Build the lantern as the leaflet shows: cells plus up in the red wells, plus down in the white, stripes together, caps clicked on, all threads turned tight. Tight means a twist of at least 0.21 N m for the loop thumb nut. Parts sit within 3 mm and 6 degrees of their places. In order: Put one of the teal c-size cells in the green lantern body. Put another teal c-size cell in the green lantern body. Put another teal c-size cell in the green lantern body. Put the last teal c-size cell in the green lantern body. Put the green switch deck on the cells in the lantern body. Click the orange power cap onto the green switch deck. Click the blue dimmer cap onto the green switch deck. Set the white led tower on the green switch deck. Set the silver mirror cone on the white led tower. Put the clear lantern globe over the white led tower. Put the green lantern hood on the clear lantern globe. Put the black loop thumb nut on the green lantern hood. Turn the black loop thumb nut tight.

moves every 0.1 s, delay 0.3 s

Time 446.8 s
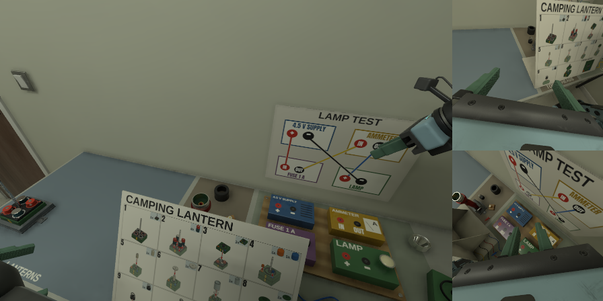C535 R589572351465582546580500560032e622557256 L408608301559553561571504429110e393601195

B506484502
B505485502
B505487502
B504488502
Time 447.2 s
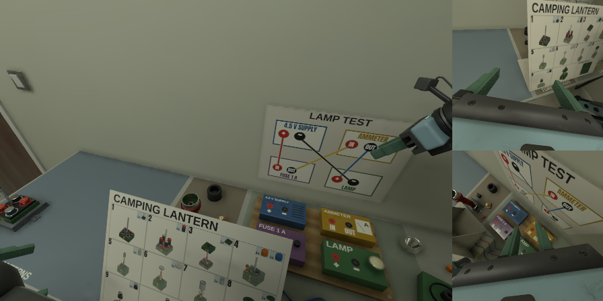C535 R589572351465582546580500560032e622557256 L408608301559553561571504429110e393601195

B504490501
B503491501
B503492501
B502493501
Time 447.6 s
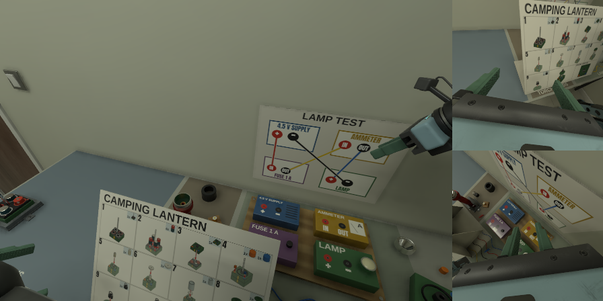C535 R589572351465582546580500560032e622557256 L408608301559553561571504429110e393601195

B502495501
B501496501
B501497500
hold
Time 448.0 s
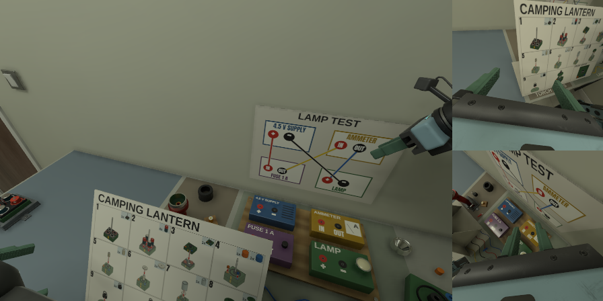C535 R589572351465582546580500560032e623557256 L408608301559553561571504429110e393601195

hold
hold
R505509494500497500508
R512519486500494500500
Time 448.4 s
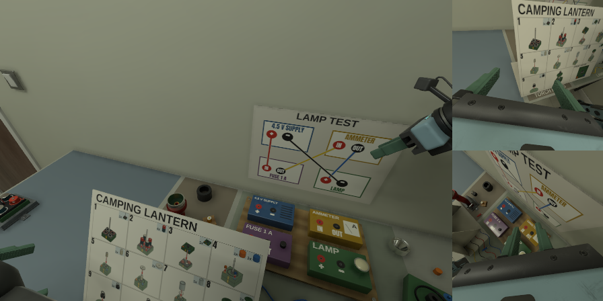C535 R589572351465582546580500560032e623557256 L408608301559553561571504429110e394601195

R520530479500491500500
R524536474500488500500
R526541472500487500500
R526541471500487500500
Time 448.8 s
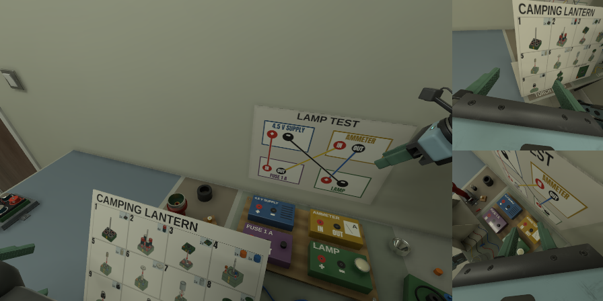C535 R593578347463582544576500565040e625559253 L408608301559553561571503429110e394601195

R526541470500486500500
R527541470500486500500
R527542470499487500500
R527541471499487500500
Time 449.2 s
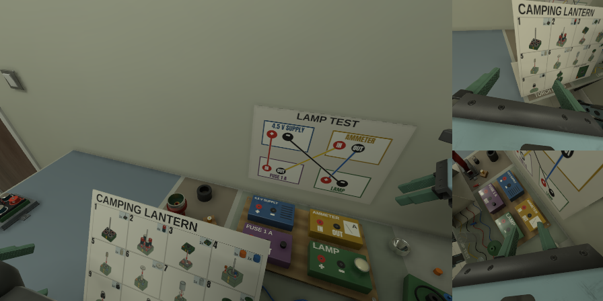C535 R604596335455582536562500579040e631567241 L408608301559553561571504429110e394601195

R527541471500487500500
R527541470500487500500
R526539471500487500500
R523536474500488500500
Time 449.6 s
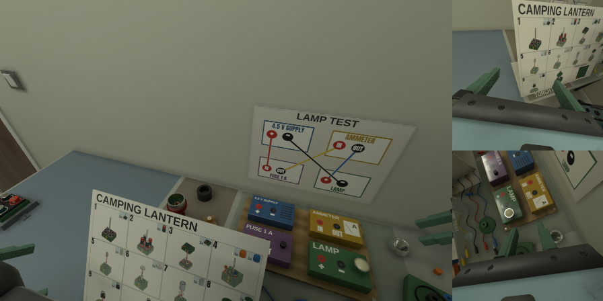C535 R617614322449582526545500589040e633572232 L408608301559553561571504429110e394601195

R518528480500491500500
R512518487499494499500
R506508494499497499500
hold
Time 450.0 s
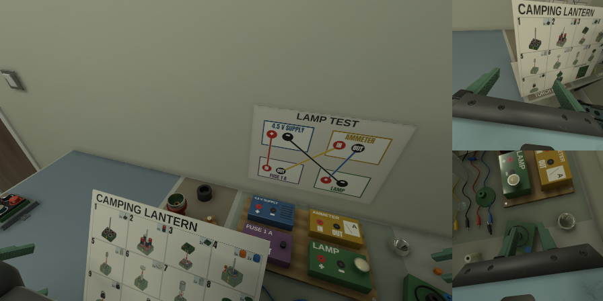C535 R627631310444582516528500596040e633577228 L408608301559553561571504429110e394601195

hold
hold
R494508494500501500500
R489516487500502500500
R489521485500502500500
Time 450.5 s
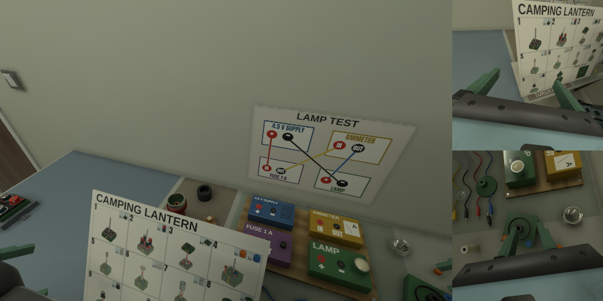C535 R630634308444582514524500597040e633578229 L408608301559553561571504429110e394601195

R489521488501502500500
R492520493
R495516498
R498509500
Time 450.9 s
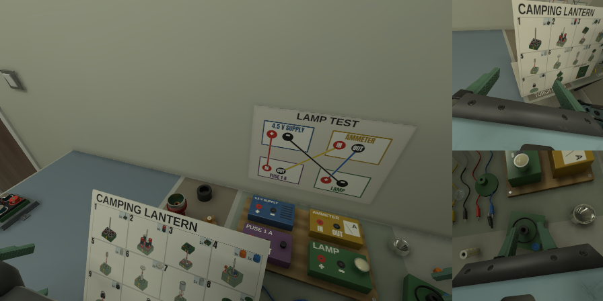C535 R626640304445582515526500597040e633580223 L408608301559553561571504429110e394601195

R499503500
hold
R500500500500500500473
hold
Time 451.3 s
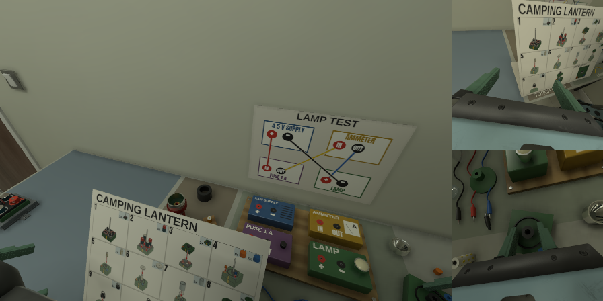C535 R623646302445582516527499596039e633582221 L408608301559553561571504429110e394601195

hold
R500500500
hold
hold
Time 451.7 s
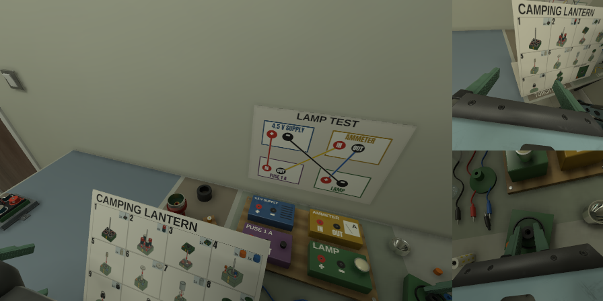C535 R623646302445582516527499596023e633583221 L408608301559553561571504429110e394601195

R497488502500501500500
R492476504500502500500
R478470512500507500500
R463471520500513500500
R455470524500515500500
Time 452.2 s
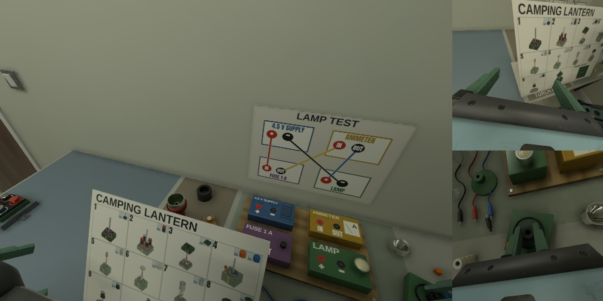C535 R622643302445582517528499596023e633582220 L408608300559553561571504429110e394601195

R454470524500515501500
R453470524500516501500
R453470524500516500500
R453469525501516500500
